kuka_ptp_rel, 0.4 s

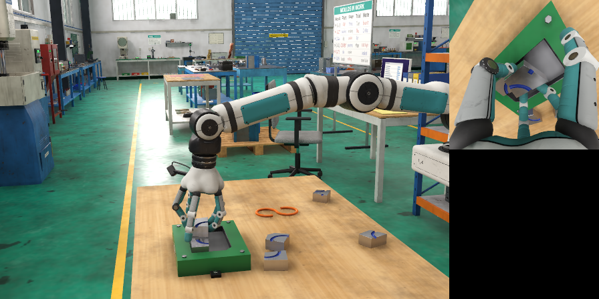R joints -6 71 33 -2 71 -168, 829 76 81, 8 -2 -100, -99 9 -9, 48, tips 0 -33 146, 89 -29 145, 19 25 145, -19 24 146, -90 -29 145. Torso joints 669. Base. Camera 933 1227 520, -14 -97 -21, -99 15 -2

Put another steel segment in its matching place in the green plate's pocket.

PTP_REL {A1 -0.13, A2 0.84, A3 -0.14, A4 -0.02, A5 -0.70, A6 0.16}
GRIP(32.7)
